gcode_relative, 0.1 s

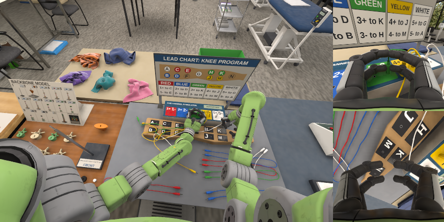R 493 -312 871, 0 0 -100, 79 62 0, 20, tips 19 -18 131, 18 18 130, -18 18 130, -18 -17 130. L 598 -137 872, 94 -34 0, -34 -94 0, 0, tips 18 6 130, 18 -5 131, -18 -10 130, -18 10 130. Base. Camera 106 6 1548, 57 7 -82, 11 -99 0

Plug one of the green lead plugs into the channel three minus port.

T1 G91 G1 X0.0 Y0.0 Z0.0 A0.0 B0.0 C0.0 S19.3
T2 G91 G1 X0.0 Y0.0 Z0.0 A0.0 B0.0 C0.0 S8.7
T2 M100 (thumb) 0.1 10.1 3.9
T2 M100 (index) 0.0 -13.1 5.0
T2 M100 (middle) 0.0 -11.1 5.0
T2 M100 (ring) 0.0 11.0 5.0
